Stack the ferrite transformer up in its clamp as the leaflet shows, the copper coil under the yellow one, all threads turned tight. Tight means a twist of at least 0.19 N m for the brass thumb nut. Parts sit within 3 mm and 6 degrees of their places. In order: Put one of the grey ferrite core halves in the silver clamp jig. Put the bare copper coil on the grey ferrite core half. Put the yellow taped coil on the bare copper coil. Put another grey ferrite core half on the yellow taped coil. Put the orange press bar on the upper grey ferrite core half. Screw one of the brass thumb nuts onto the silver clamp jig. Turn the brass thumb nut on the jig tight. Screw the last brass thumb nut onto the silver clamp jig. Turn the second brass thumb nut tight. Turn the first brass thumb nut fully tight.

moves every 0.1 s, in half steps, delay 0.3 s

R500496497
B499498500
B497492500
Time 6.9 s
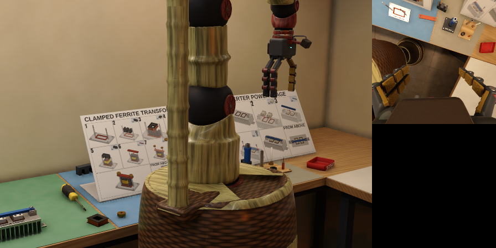C513 R578566642500600499563501578132e526448564

B494484500
B492476500
R506500500 B489470500
B487464500
B485460500
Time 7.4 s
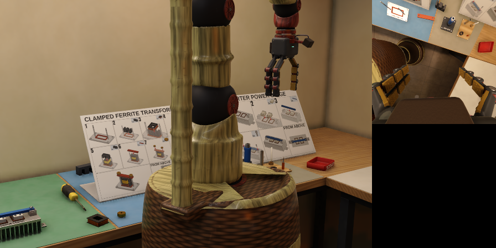C513 R581565644500600499563500578132e529448566

B484457500
B483455500
B484455500
B485458500
B486461500
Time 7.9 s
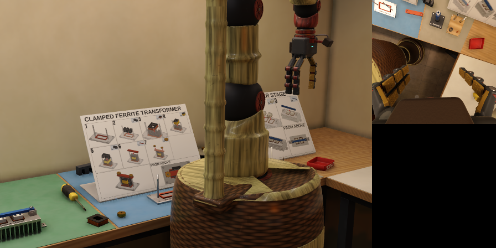C513 R602566657500600499563501578132e551448579

B487466500
B489472500
B492479500
B495487500
hold
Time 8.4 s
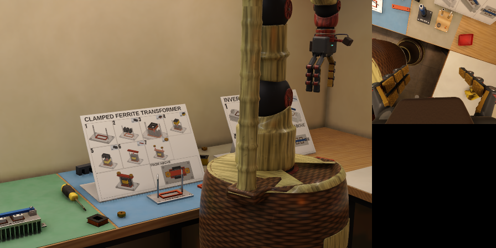C513 R620566667499600499563501578132e568448589

hold
R496494498500500500460 B500500500
R494488503500500500460
R490484507500500500460
R463494512500498500500
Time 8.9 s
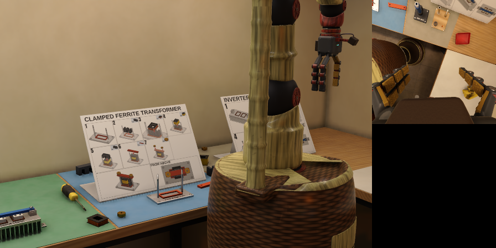C513 R622565669500600499563501578132e571448591

R431512519500494500460
R408536526501484499460
R398554533503474500460
R395566533501464501460
R395568533501456501460
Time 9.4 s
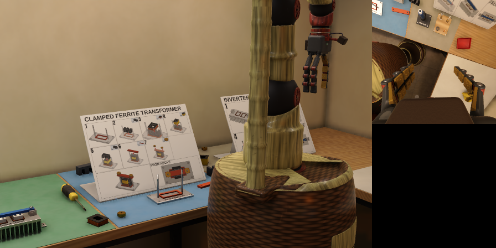C513 R610567674500600499559500581102e568448591

R396568531501450501460
R396566531501450501460
R396566531501450501466
R396568531503450503500
R395568530503450503500
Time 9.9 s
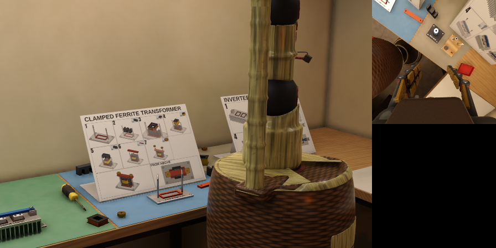C513 R583585683501600499524501597067e565452602

R396568531503450503500
R396566531501450501500
R396568531500454503500
R398570533501462501500
R404574530503470503500
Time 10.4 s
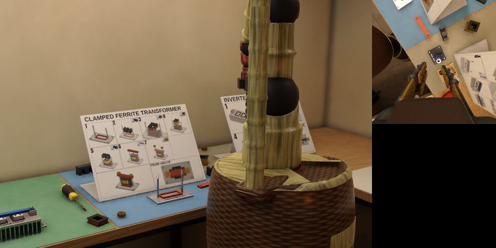C513 R558602691501600500484500599042e559457615

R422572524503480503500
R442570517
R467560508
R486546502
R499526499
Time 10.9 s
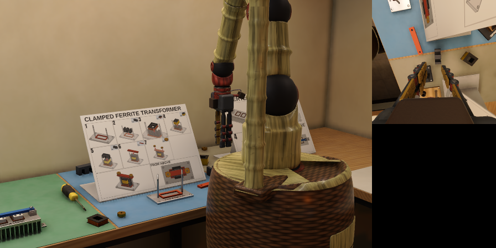C513 R534621700501600500458501591042e547469632

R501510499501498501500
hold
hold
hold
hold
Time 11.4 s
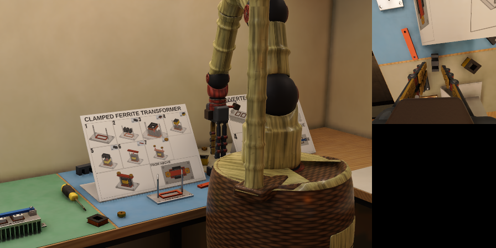C513 R531630701500600500457500590042e544476639

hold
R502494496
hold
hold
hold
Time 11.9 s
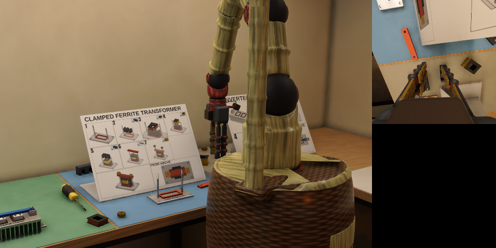C513 R531630701500600500457500590042e544476639

R505502509
R512508522
R519514536500496500500
R523518544500494500500
R523522547500494500500
R520524544503494500500
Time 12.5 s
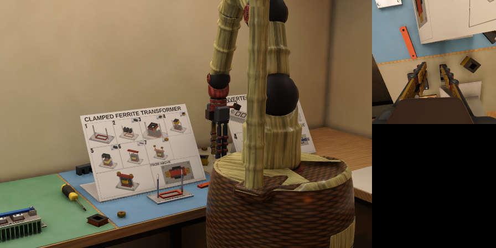C513 R533632704500600500457500590042e545478642

R513528526
R507532510
R503534500
R501526499500500500479
R500516497500500500500
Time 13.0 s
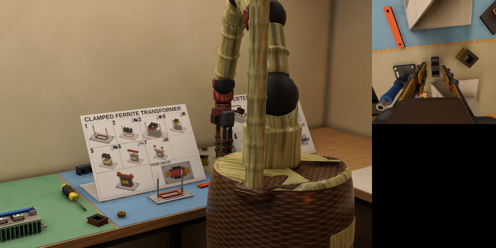C513 R538639714500600500453500588042e547486651

hold
R500498497
hold
hold
hold
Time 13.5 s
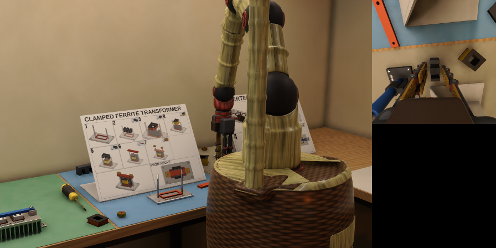C513 R538645714500600500453500588036e546489653

R502480496
R500458494500500500494
R495420491
R490394477
R477390448
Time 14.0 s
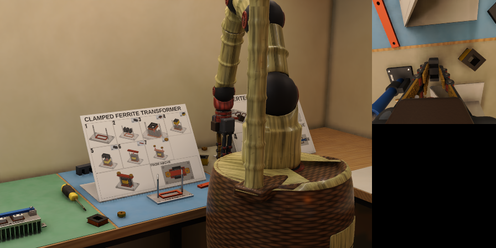C513 R538643714500600500453500588027e547487651

R462408416500498500500
R449442393
R443468379497496500500
R437484376
R433488380
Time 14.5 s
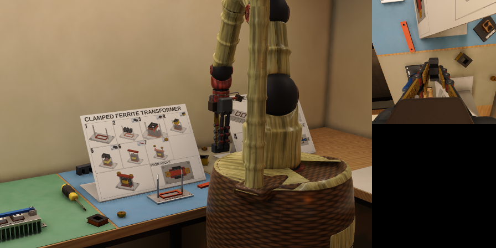C513 R532620702500600502452499588027e545469631

R428490382499496501500
R424490383
R417488387499496501500
R412492391
R413500398497498503500
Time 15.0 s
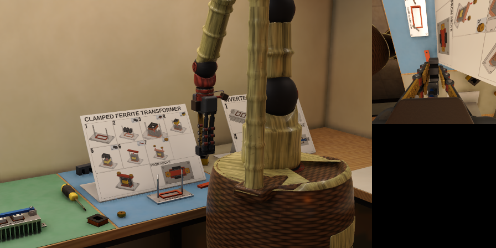C513 R514616671501600501450499587027e539461612

R421508407497498503500
R440526430
R460544453
R481568476
R495580494
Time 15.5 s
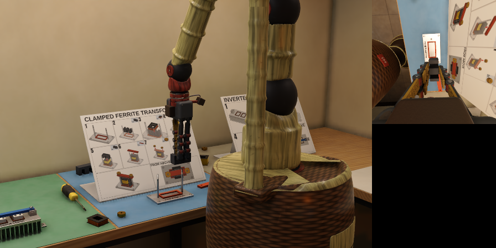C513 R494616648501600501448499586027e532459602

R501574501
R503556500
R503532497
R503512497
hold
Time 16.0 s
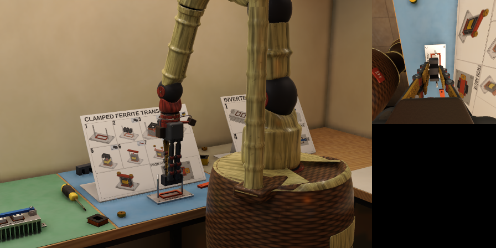C513 R488633642500600500448500586027e520469610

hold
hold
hold
hold
R503496500
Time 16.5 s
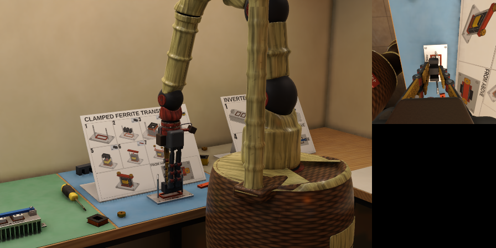C513 R489638641500600500448500586027e518472612

R504496502
hold
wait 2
R499498501
R496498504
R493498504
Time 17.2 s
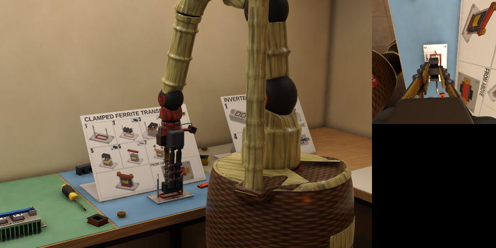C513 R489638642500600500448500586027e518472612

R493498504
hold
R501498501
R503502500
R503506500
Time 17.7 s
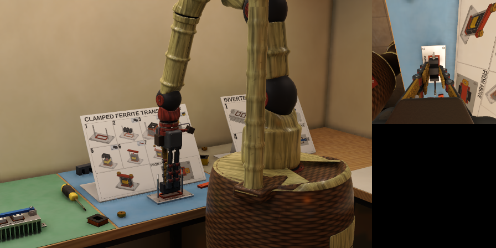C513 R487639643500600500448500586027e516473613

R503506500
R503506500
R501506499
R501506499
R501506499
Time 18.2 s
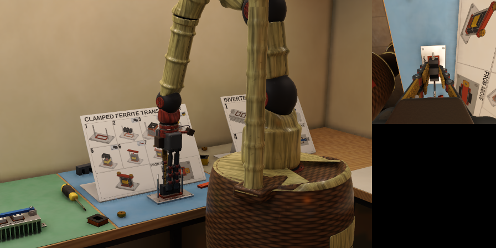C513 R487641643500600500448500586027e515474614

R501506499
hold
R501496499
hold
hold
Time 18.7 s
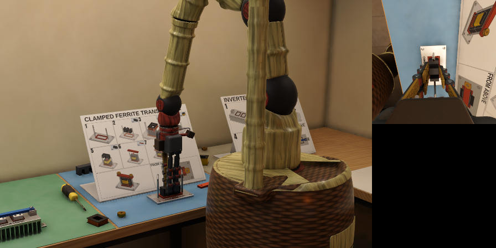C513 R487642643500600500448500586027e515475615

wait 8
R500498500500500500510
R500498500500500500506
hold
hold
hold
hold
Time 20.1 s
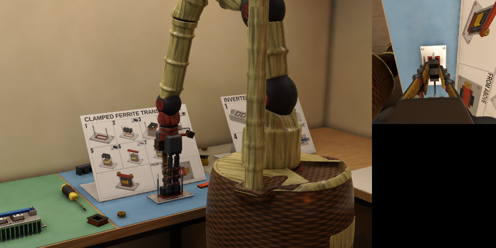C513 R487642643500600500448500586027e514475615

R503494500500500500534
R504480499
R504462499
R504438499
R500422497
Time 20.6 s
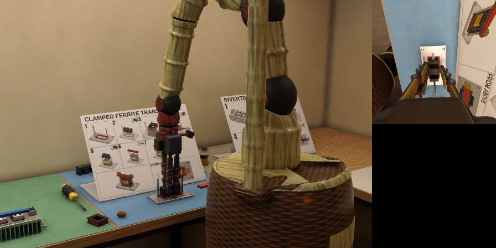C513 R487642643500600500448500586033e514475615

R493422493499500501500
R483436481499498501500
R458456457500496500500
R436472431499492499500
R419486416499486499500
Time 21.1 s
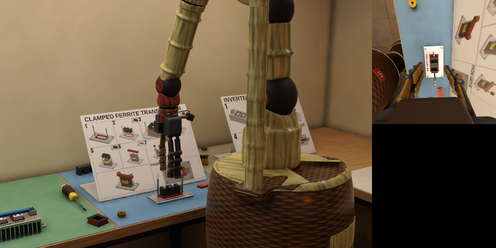C513 R486626641499600500448499586064e523465606

R414496411499480501500
R413504409499478501500
R414504411497478503500
R414504411497478503500
R415506412497478503500
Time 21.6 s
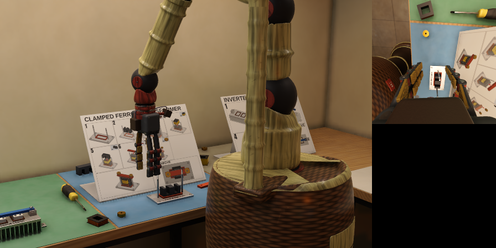C513 R465621621501600501437499578067e515463594

R417512414499480501500
R421524418499484501500
R437540433
R459550454497496503500
R480550478
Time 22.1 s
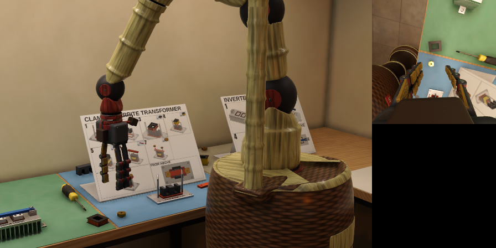C513 R444624600501600501425500566067e505467586

R495540494
R503524500
R503510500
hold
hold
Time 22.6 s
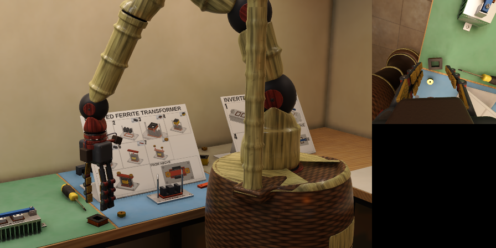C513 R436636592500600500423500564067e492477582

hold
R503498500
R501508501
R498520504
R497532506
R497536506
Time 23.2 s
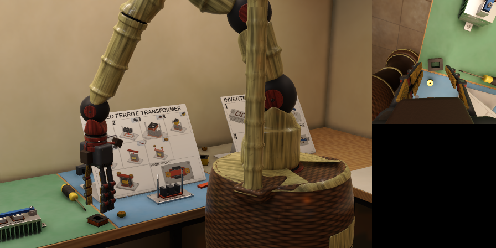C513 R436638592500600500423500564067e491478582

R500534503
R501524501500500500481
R503512500
hold
hold
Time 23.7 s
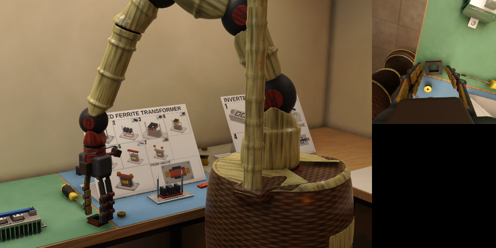C513 R435647593500600500423500564067e485484584

hold
hold
R503498500
hold
hold
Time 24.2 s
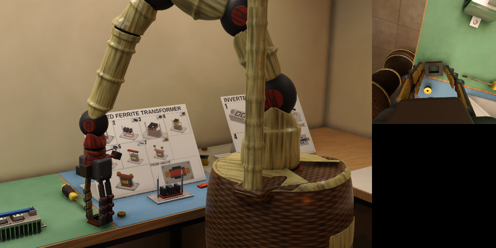C513 R435647593500600500423500564053e485485584

R503498500500500500495
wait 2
R503482500
R503462500
R507430505
R518406514500502500500
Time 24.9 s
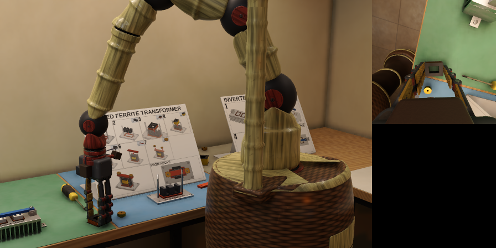C513 R435647593500600500423500564051e485484584

R536398534499506501500
R558410555500512500500
R577436573500516500500
R586460584501518499500
R593480588500520497500
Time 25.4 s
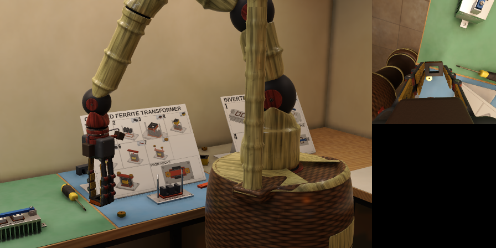C513 R438630596499600500424500565051e497473584

R594488590501520499500
R596490591501520499500
R596490591503520497500
R594494590503518497500
R590500585503514497500
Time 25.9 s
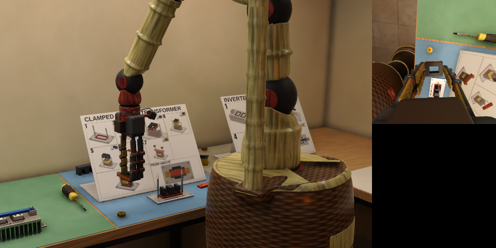C513 R460620617499600499436500577051e515463592

R580514574501510499500
R562530557
R536548534
R516560515
R506560503
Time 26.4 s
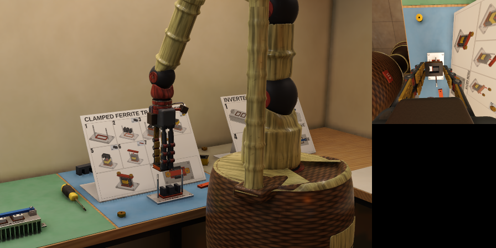C513 R485621640499600499448500585051e526463604

R500548500501500499500
R501526499
R503510500
hold
hold
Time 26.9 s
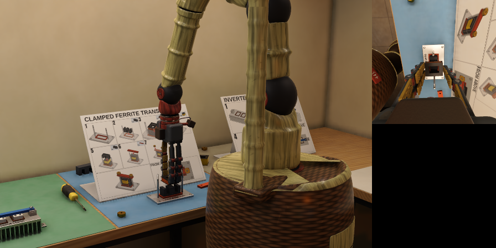C513 R488635643500600500448500585051e519470611

hold
R501498499
R501500499
R501502499
R503504500
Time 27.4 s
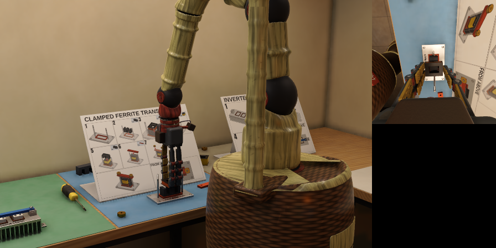C513 R488636643500600500448500585051e518471612

R503506500
R503508500
R501508499
R501508499
R503506500
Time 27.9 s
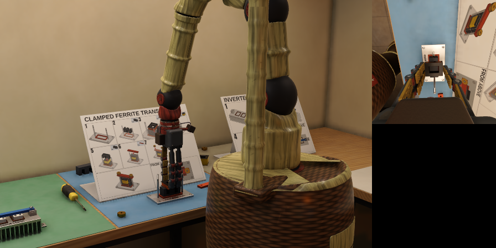C513 R488638643500600500448500585051e517472613

R503506500
R503506500
R501506499
R501506499
R503508500
